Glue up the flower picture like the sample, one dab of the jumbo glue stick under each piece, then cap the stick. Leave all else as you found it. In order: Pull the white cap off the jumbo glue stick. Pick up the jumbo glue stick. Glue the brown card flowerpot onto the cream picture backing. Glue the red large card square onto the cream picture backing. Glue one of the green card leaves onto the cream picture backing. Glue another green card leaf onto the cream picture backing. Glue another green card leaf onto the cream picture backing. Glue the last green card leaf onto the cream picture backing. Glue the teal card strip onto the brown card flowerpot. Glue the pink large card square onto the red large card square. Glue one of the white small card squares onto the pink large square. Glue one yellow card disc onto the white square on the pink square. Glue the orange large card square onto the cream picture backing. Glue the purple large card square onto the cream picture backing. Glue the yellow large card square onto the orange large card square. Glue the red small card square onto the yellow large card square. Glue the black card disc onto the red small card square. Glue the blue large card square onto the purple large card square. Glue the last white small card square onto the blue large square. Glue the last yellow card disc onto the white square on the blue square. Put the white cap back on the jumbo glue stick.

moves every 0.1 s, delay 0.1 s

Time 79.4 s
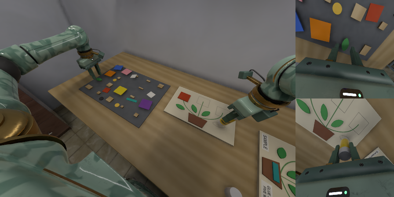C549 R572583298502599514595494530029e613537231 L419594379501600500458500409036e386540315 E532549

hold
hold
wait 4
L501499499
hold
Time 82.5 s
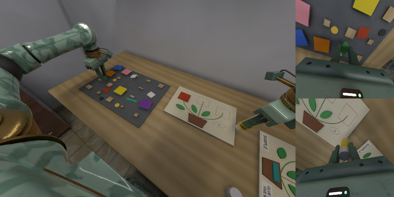C549 R589578287501599514595494530029e619535215 L437589370500600501458501409023e388540317 E532549

R545498471 L547498476
R544499472 L548499476e518502515
R538499476 L548499475e520500516
R530499481 L548499475
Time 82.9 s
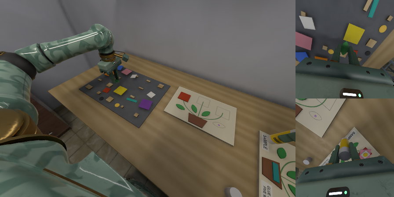C549 R607578276501599514595495530029e622537198 L457589360500600500458500409023e395541323 E532549

R518500488 L548500476
R509500494 L548500476
L547500476
L548499475500499500500
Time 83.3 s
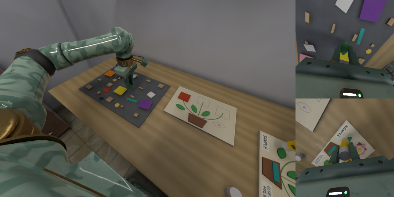C549 R613578272502599514595494530029e622537194 L478589349500600500458500409023e409542330 E532549

R500499500 L547499475
L547499475
L547499476
L548499476
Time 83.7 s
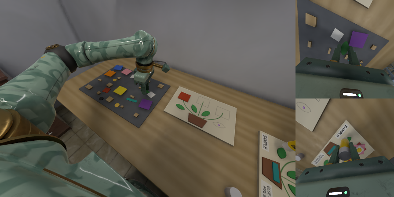C549 R613578272502599514595494530029e622537194 L499589338500600500459500409023e427541336 E532549

L548499476
L547499476
L547499475
L548499475
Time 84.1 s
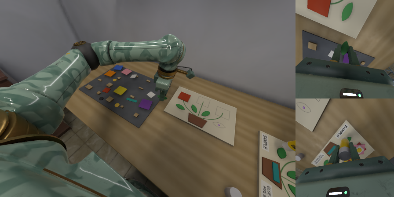C549 R613578272502599514595494530029e622537194 L519589327499600500459500409023e448540337 E532549

L548499475
L547500476e549502489
L548500476e548503485
L547500476e547501482
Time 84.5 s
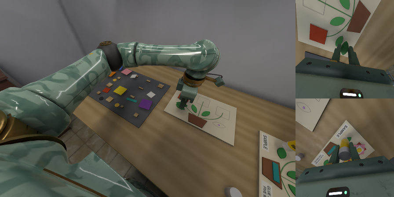C549 R613578272502599514595494530029e622537194 L537589318499600500459500409023e465539334 E532549

L548502475e547502478
L547505476
L546509477
L543511479
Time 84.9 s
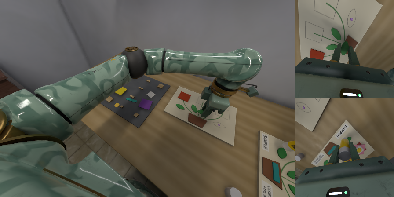C549 R613578272502599514595494530029e622537194 L560591306499600500459500409023e490540320 E532549

L534512483
L526512487500500499500
L515509493
L507506497
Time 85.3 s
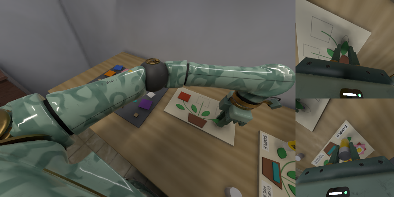C549 R613578272502599514595494530029e622537194 L572596299499600500459500409023e501543310 E532549

L503503500
hold
hold
hold
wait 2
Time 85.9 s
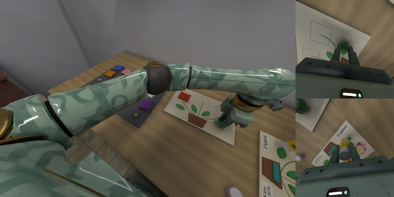C549 R613578272502599514595494530029e622537194 L573597299500600500459500409023e501544309 E532549

L500504499500499500500
L501509499
L501508500
L500504500500500500509
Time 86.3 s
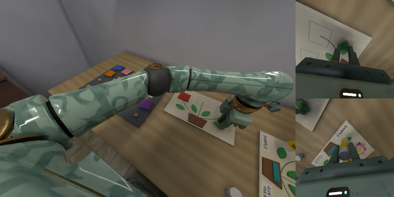C549 R613578272502599514595494530029e622537194 L573599299500600500460500409023e502545309 E532549

L500501500
hold
hold
L499493500
L498485500500499500500
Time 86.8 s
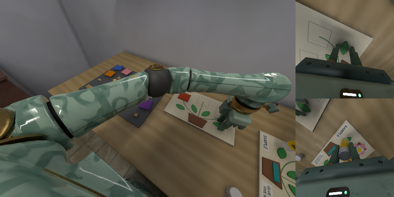C549 R613578272502599514595494530029e622537194 L573600299500600500460500409032e502545309 E532549

L493480502500496500500
L486480504500492500540
L475482508500487500500
L465487512500483500500
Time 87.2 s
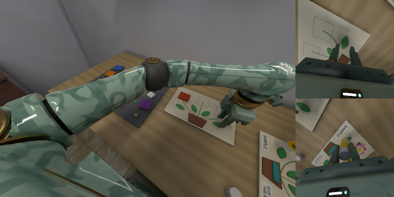C549 R613578272502599514595494530029e622537194 L569592301500600500468500405053e497539315 E532549

L459491514499482500500
L458494515499481500500
L458497514499481501500
L458499514500482501500
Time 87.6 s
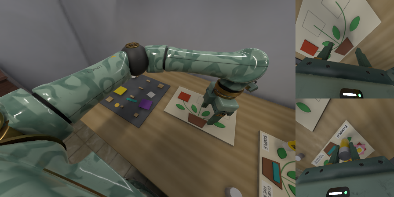C549 R613578272502599514595494530029e622537194 L552588307501600500495500400072e480535328 E532549

L458500514500482501500
R498499500 L457500515499481501500
R492499503 L457500515499481500500
R484499508 L457501515500481500500e458498510
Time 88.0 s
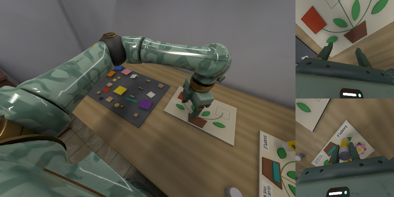C549 R612578272502599514595494530029e622537195 L535588314500600500522500402072e462532335 E532549

R471499515 L457500515500481501500
R460499520 L457500515499482501500
R454500523 L457500515499482500500
R452499524e493499540 L457500515500481500500
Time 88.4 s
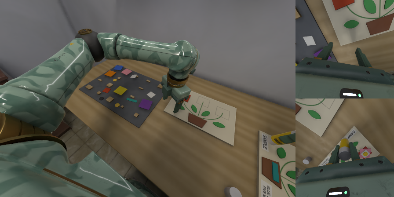C549 R599578280502599514595494530029e621536207 L516589321501600500548500412072e443531338 E532549

R452499524 L458500515500481501500
R453499524 L458500515500482501500
R452500524 L458501515500482500500
R452502524 L458503514500481500500
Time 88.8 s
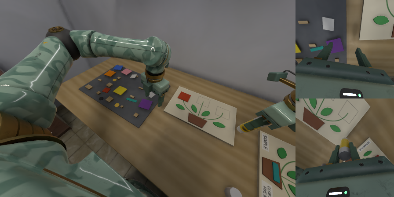C549 R578578291502599513595494530029e615534225 L498589327501600500570500429072e424530335 E532549

R452504524 L459506514499481501500
R454505523 L460508514499482501500
R461506519e477503532 L466509512500483500500
R469506515e480505525 L473509509500485500500
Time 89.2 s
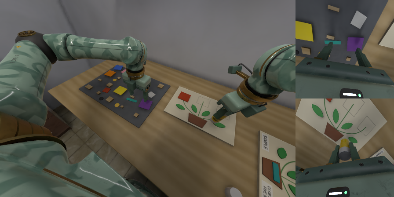C549 R558580301502599513595494530029e605533242 L481592334500600499587499451072e407532330 E532549

R481505509e487504515 L483507505500490501500
R491504504e494503507 L492504503500495501500
R497502501500500500500e497502503 L497502500
hold
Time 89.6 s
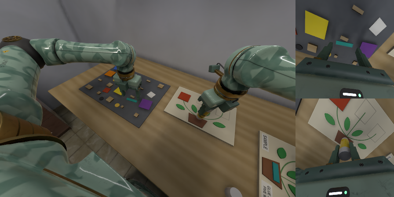C549 R551583305502599514595494530029e602534247 L475594336500600499593500463072e403533328 E532549

hold
hold
hold
L500499500
hold
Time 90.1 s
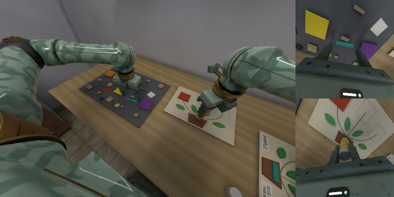C549 R551583305502599513595494530029e602535247 L475595336500600499593500463072e403534328 E532549

hold
L500503500
L500506500
R500503500 L500509500
R500507499 L501510500
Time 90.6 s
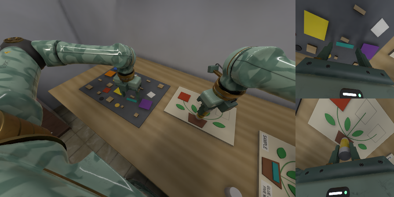C549 R551583305502599513595494530029e602535247 L475597337500600499593500463072e403535328 E532549

R500509499 L501510500501500500500
R500508499 L500507500
R500504499 L500503500
hold
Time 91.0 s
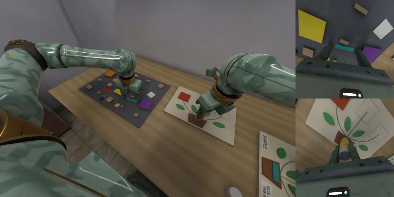C549 R551586305502599514595494530029e602537247 L475601337500600500593500463072e404536328 E532549

R500501499500500500500 L500500500
L500500499500500500485
hold
hold
hold
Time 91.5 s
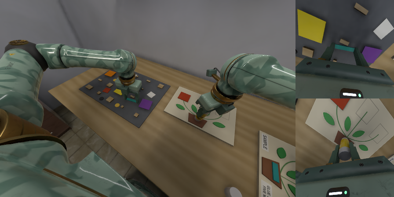C549 R551586305502599514595494530029e602537247 L475601337500600500593500463059e404536328 E532549

hold
L500500500500500500497
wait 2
R500494499 L499492500
R501487498 L501485499
R505484494 L508480496500501500500
R511486487 L517479493500502500500
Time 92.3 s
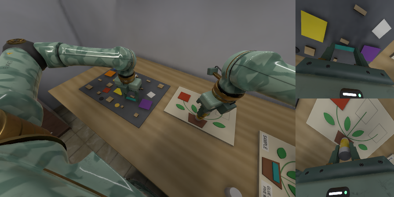C549 R552583305502599514595494530029e603534246 L476597336500600500593500463059e405534329 E532549

R521488477 L531481488500503500500
R529491468 L543486483500504500500
R534494463 L551490480500504500500
R535496462e525504455 L552494480500503500500
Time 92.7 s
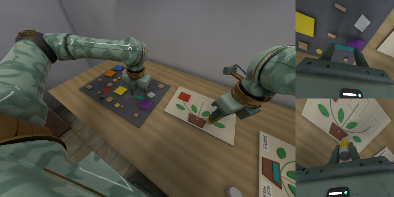C549 R562579294502599514595494530029e612532231 L491590331500600500591500458059e422529335 E532549

R535498463 L551496480500503499500
R534500464 L552498480500504499500
R529500468 L552499480500504499500
R523500475 L552500480500504499500
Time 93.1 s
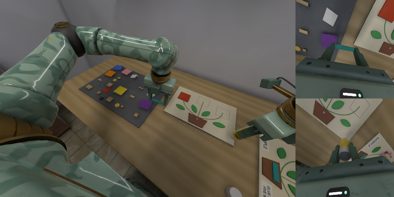C549 R575578280502599514595494530029e619533216 L510588323500600500589500454059e440527337 E532549

R514499484 L552502481500504499500
R507499492 L552505481500503499500
R502499497 L550508482500503499500e550511487
L547511482500504499500
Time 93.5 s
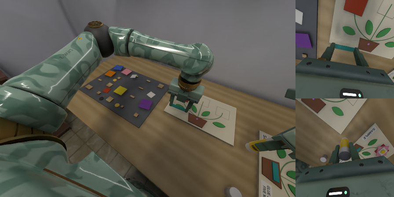C549 R582578272502599514595494530029e621534205 L536590313500600500586500449059e469528332 E532549

L538512486500504499500
L529511490
L517508494501501499500
L508506497
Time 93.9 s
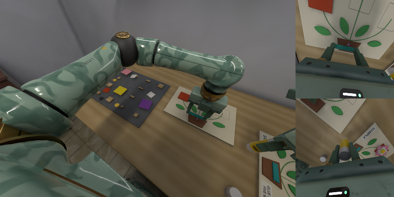C549 R582578272502599514595494530029e621534205 L550594308500600500584500445059e480532327 E532549

L503503500500501499500
hold
hold
hold
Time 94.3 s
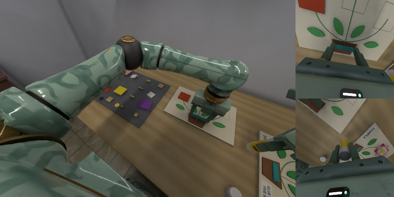C549 R582578272502599514595494530029e621534205 L552596307500600500583500444059e482533326 E532549

hold
L498505500
L498510500
L499509500
L499504500500500500509
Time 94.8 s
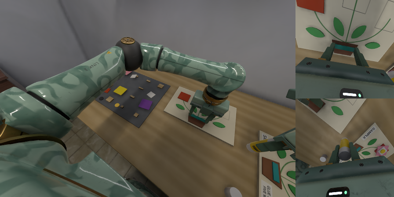C549 R582578272502599514595494530029e621534205 L552599307500600500583500444059e482535326 E532549

L499501499
hold
hold
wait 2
L499493499
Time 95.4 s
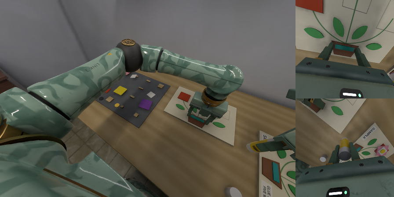C549 R582578272502599514595494530029e621534205 L552599307500600500583500444068e482535326 E532549

L498485500500500500500
L494481506500503500500
L487482512500508500500
L477485522500513500500
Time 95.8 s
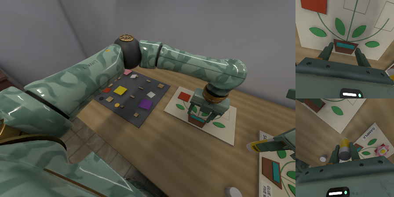C549 R582578272502599514595494530029e621534205 L550594308500600500582500443068e481532327 E532549

L467488532500517500500
L463492536500519500500
L462495537500519501500
R500500499 L461497537501518501500
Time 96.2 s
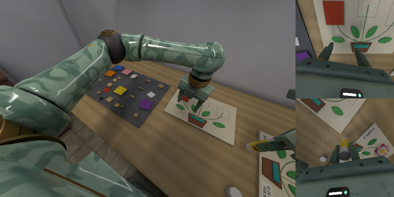C549 R582578272502599514595494530029e621534205 L536589323501600500563499423068e462532335 E532549

R499500500 L461499538501518501500e460512508
R496499506 L461500538500519500500
R492499514 L461500538500519500500
R485499526 L461499538501518501500
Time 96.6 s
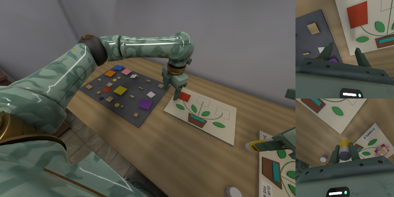C549 R581578274502599514595494530029e620534209 L520589339501600499539499408068e445537338 E532549

R479499536 L461499537501518501500
R476499542 L461500538501519500500
R476499543 L461500538501519500500
R476498544 L461499537500519501500
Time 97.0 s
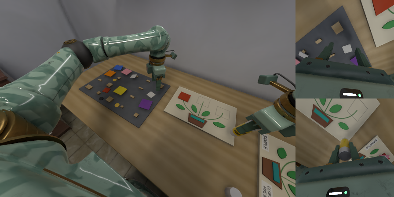C549 R572578290502599513595494530029e614532228 L503589356501600500512500401068e432540337 E532549

R476498544 L462499536500518501500
R475499544e472504540 L461500538501519500500
R475499544 L460500538501519500500
R475500544 L461500537501519500500
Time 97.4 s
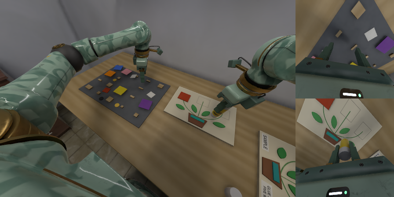C549 R562578309502599513595494530029e602533246 L486589373500600500484500401068e424543336 E532549

R475502544 L461502537501519500500
R476504543 L463504537501519500500
R477505541 L464506536501518501500
R480506535 L469506530501517501500
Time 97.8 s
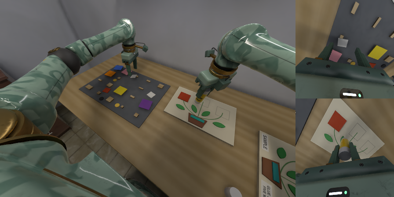C549 R552579328502599513595494530029e585534261 L470590390501600499457499410068e424545335 E532549

R484506528 L476506523501515500500
R490505518 L485504515502511500500
R495504509 L494503508502506500500
L499501503
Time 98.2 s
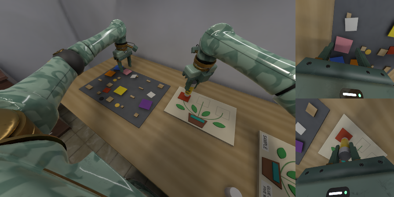C549 R546582339502599513595494530029e575535266 L461593399500600500441500420068e426546336 E532549

hold
hold
hold
hold
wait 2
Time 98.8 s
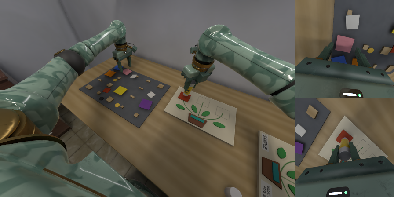C549 R546583339502599514595494530029e575536266 L461593399500600500440500420068e426546336 E532549

L500502499
R500500500 L500505500
R500504500 L500508500
R499507500 L500510500
R499509499 L500510500500501501500
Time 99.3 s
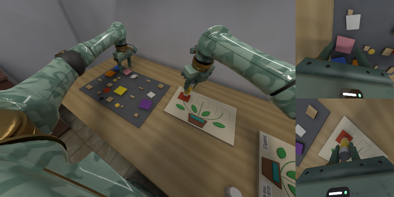C549 R546584339502599514595494530029e575537266 L461596399500600500440500420068e427547336 E532549

R499509499 L501507500
R500506499 L501503499500500500500
hold
hold
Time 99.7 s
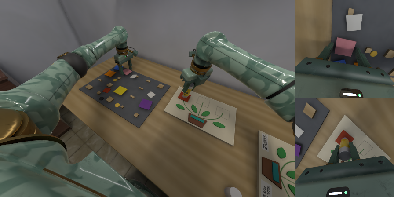C549 R546586339502599514595494530029e575538266 L461599400500600500439500421068e427548336 E532549

R500502500500500501500 L500500500500500500485
hold
hold
hold
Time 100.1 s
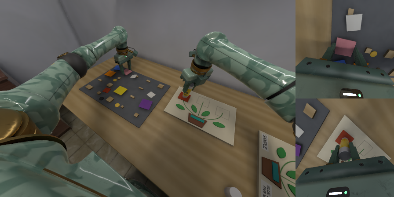C549 R546586340502599514595494530029e576538266 L461599400500600500439500420055e427548336 E532549

hold
L500500500500500500497
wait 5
R500502500 L499500501
hold
L500500500
hold
R500501500 L500499500
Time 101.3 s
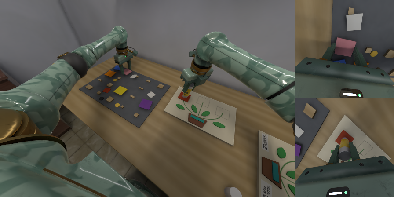C549 R546586339501599514595494530029e576538266 L461599400500600500439500420055e428548336 E532549

R500495500 L500493500
R501488499 L501486499
R505483493 L506482494500502500500
R511484487 L514482489500505500500
